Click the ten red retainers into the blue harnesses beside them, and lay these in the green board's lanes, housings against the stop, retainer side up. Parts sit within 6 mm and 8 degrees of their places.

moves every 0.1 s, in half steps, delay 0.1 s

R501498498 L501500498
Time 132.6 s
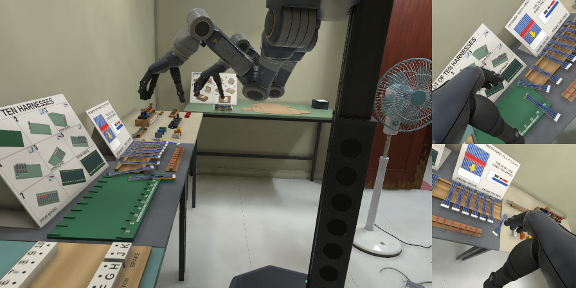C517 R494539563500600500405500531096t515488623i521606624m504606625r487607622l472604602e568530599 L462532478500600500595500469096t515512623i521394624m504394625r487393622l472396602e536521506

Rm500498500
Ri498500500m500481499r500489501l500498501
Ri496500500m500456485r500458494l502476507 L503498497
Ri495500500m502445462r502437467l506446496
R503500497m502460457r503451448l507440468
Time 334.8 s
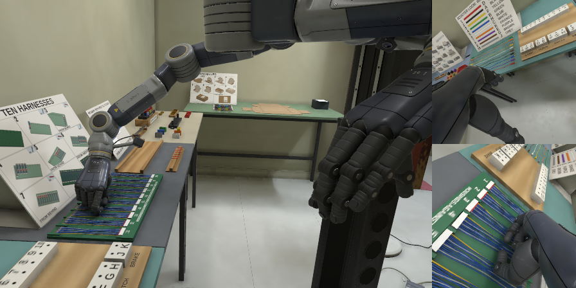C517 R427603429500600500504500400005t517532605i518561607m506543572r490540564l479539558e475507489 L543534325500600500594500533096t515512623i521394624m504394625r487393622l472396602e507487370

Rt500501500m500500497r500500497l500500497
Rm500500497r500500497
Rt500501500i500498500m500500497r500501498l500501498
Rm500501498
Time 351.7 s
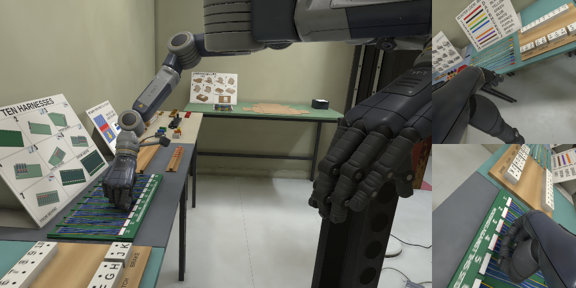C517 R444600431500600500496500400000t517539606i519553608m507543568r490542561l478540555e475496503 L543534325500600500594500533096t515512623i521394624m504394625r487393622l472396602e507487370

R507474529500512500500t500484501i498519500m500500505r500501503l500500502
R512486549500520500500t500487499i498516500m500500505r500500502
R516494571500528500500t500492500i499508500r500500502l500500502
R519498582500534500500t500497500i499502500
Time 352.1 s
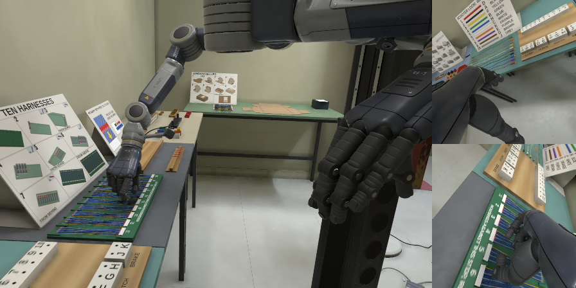C517 R446596441500600500482500402019t517524606i517572608m507543574r490542563l478540557e477490512 L543534325500600500594500533096t515512623i521394624m504394625r487393622l472396602e507487370

R518500588500534500500r500499501
R520500588500534500500r500499501l501500501
R518498588500536500500i500499500r500499501
R518498586500536500500r500499501l500499501
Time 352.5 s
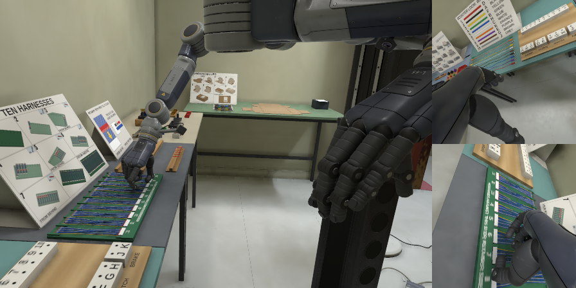C517 R449596460500600500456500410020t517522607i517572608m507543575r490541565l479540559e485487528 L543534325500600500594500533096t515512623i521394624m504394625r487393622l472396602e507487370

R520500586500534500500r500499501l500499501
R520500586500534500500
R518500588500534500500
R518500588501536498500
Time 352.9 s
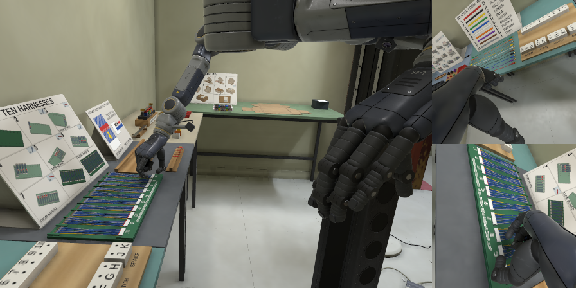C517 R452597480500600499434499425020t517522607i517571608m507543575r490540566l478539560e498486541 L543534325500600500594500533096t515512623i521394624m504394625r487393622l472396602e507487370

R520498586501536498500
R520498586502534501500
R520498586502534501500
R518500586500536500500
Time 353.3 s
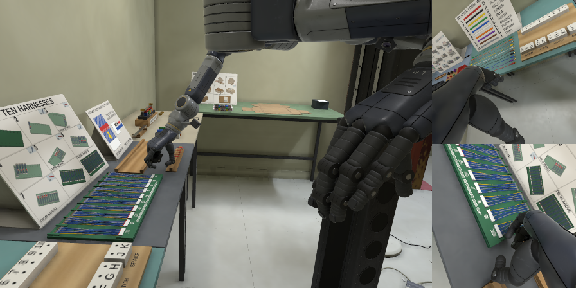C517 R456596499500600500416500445020t517522607i517571608m507543575r490540566l478539560e511485550 L542534325500600500594500533096t515512623i521394624m504394625r487393622l472396602e507487370

R518500586500536500500
R518498588500534500500
R518498588500534500500
R518498586502536501500
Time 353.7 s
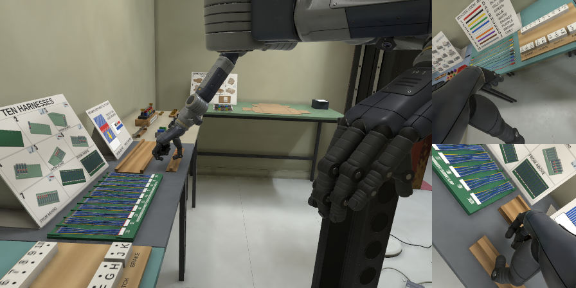C517 R459597519500600499405500469020t517522607i517571608m507543575r490540566l478539560e525485555 L543534326500600500594500533096t515512623i521394624m504394625r487393622l472396602e507487370

R519498582502534501500
R519500577500532500500
R514504557500524500500e518500503
R509508538500516500500
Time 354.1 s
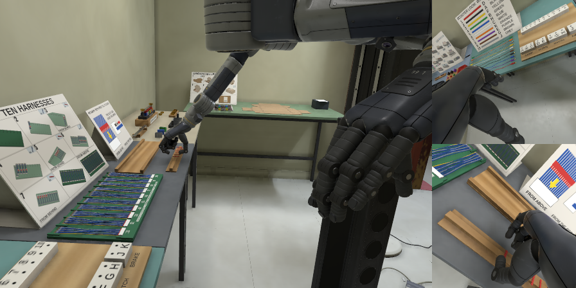C517 R462597535500600500400500492020t517522607i517571608m507543575r490540566l478539560e532485557 L543534326500600500594500534096t515512623i521394624m504394625r487393622l472396602e507487371

R506506518
hold
hold
hold
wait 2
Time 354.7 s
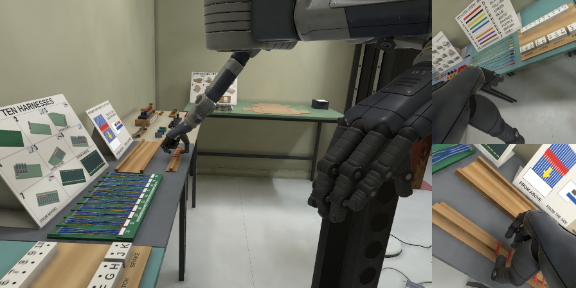C517 R462598537500600500400500495020t517522607i517571608m507543575r490540566l478539560e533486557 L542534326500600500594500533096t515512623i521394624m504394625r487393622l472396602e507487371

R501498496
hold
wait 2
R502506499500502500500
R502512499502504501500
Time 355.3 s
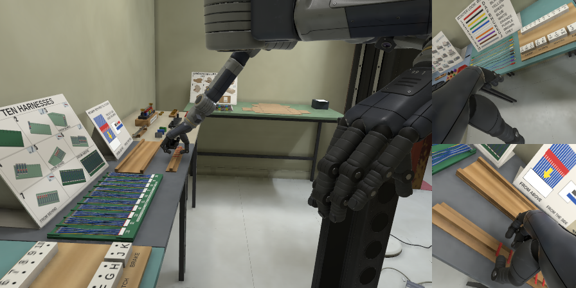C517 R462599537500600500400500496020t517522607i517571608m507543575r490540566l478539560e533486557 L542534326500600500594500533096t515512623i521394624m504394625r487393622l472396602e507487371

R502514499502504501500
R502512499500504500500
R502508499
hold
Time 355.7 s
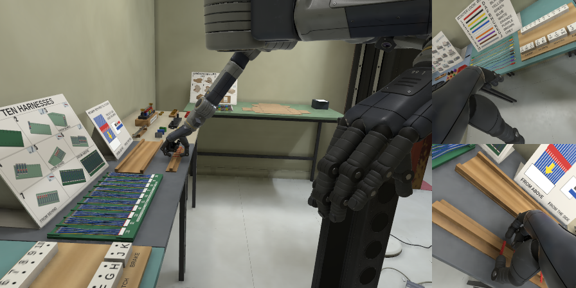C517 R462602537500600500400500499020t517522607i517571608m507543575r490540566l478539560e533489557 L542534326500600500594500533096t515512623i521394624m504394625r487393622l472396602e507487371

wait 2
Rt501505500i501495500
hold
Rt500504500i500495500
Rt500502500i500496500
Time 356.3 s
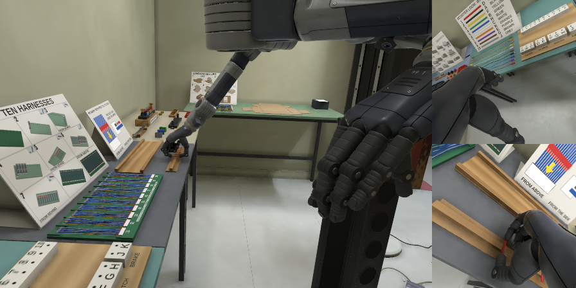C517 R462602537500600500400500499013t518526607i518567608m507543575r490540566l478539560e533489557 L542534326500600500594500533096t515512623i521394624m504394625r487393622l472396602e507487371

hold
Rt499497499i500500499m500500499
Rr500500499l500500499
Rt500500499i500499500m500500498
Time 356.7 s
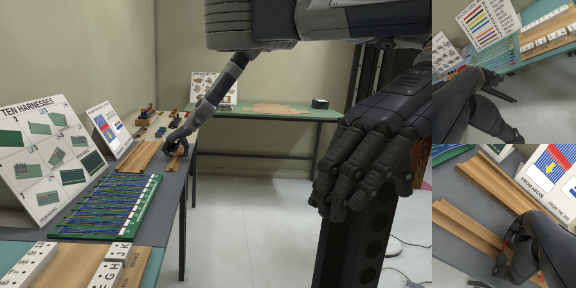C517 R462601537500600500400500499013t517526606i518565607m507543574r490540566l478539560e533489557 L542534325500600500594500533096t515512623i521394624m504394625r487393622l472396602e507487371

Rt500501500
Rt500502501m499500501r500500501l501500501
Rt500500501
Rm500500501l501500500
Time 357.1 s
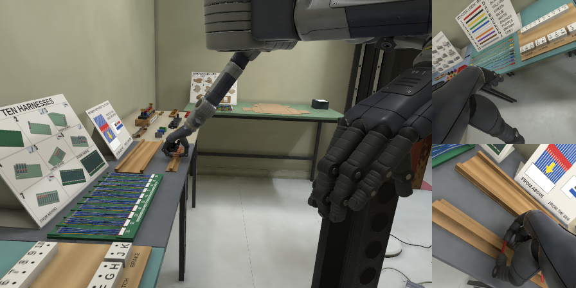C517 R462601537500600500400500499012t517526606i518564608m506543574r490540565l479539559e533489557 L542534326500600500594500533096t515512623i521394624m504394625r487393622l472396602e507487371

Rm500500499r500500499l500500499
hold
R502498499
Rm500500499l500500499
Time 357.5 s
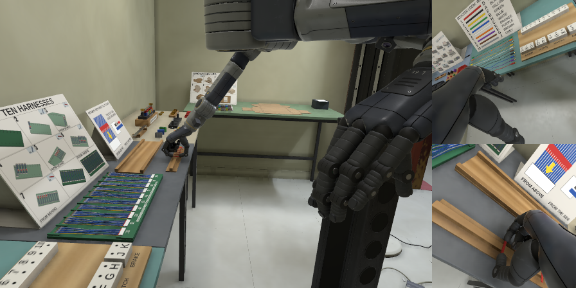C517 R462601537500600500400500499012t517526607i518564608m506543573r490540565l479539559e533489557 L542534325500600500594500533096t515512623i521394624m504394625r487393622l472396602e507487371

Rt500501500i500499500
R502496501
R502494501r500501499
R502490494500498500500i500498499
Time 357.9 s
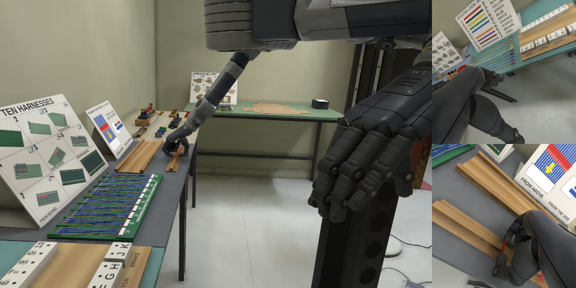C517 R463601537500600500400500499012t517527607i518564608m506543572r490540565l479539558e533488557 L542534326500600500594500533096t515512623i521394624m504394625r487393622l472396602e507487371

R499482487500494500500
R495480472500488500500
R493488450500478500500t500501499i500499500
R489496433500470500500
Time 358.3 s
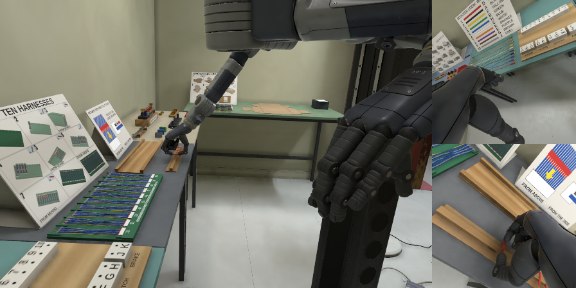C517 R462598533500600500400500492011t517527607i518563608m506543572r490541564l479539558e530485556 L543534326500600500594500533096t515512623i521394624m504394625r487393622l472396602e507487371

R488498422500466500500
R486500420500464500500
R486500420500464500500
R486498420499464502500
